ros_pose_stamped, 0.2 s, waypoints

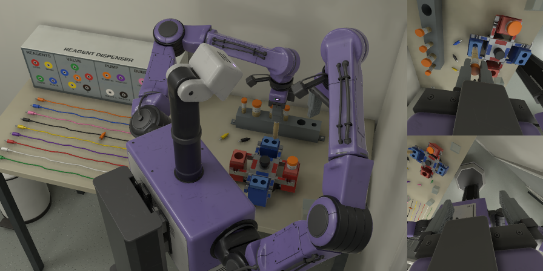R 334 -131 560, 0 0 -100, 0 -100 0, 94. L 470 211 238, 0 0 -100, -72 -69 0, 19. Base. Camera -307 -727 1414, 33 60 -72, 87 -50 -2
right_pose: {position: {x: 0.3335, y: -0.1313, z: 0.5598}, orientation: {x: -1.000, y: 0.000, z: 0.000, w: 0.000}}
right_gripper: {position: 0.0940}
left_pose: {position: {x: 0.4695, y: 0.2108, z: 0.2379}, orientation: {x: -0.919, y: 0.394, z: -0.001, w: 0.001}}
left_gripper: {position: 0.0191}
base: {forward: 0.0000, left: 0.0000, turn_left: 0.000}

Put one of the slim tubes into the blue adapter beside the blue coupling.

right_pose: {position: {x: 0.3332, y: -0.1312, z: 0.5597}, orientation: {x: -1.000, y: 0.000, z: 0.000, w: 0.000}}
left_pose: {position: {x: 0.4688, y: 0.2107, z: 0.2338}, orientation: {x: -0.920, y: 0.392, z: 0.000, w: 0.003}}
left_gripper: {position: 0.0114}
base: {forward: -0.0001, left: 0.0000, turn_left: 0.000}
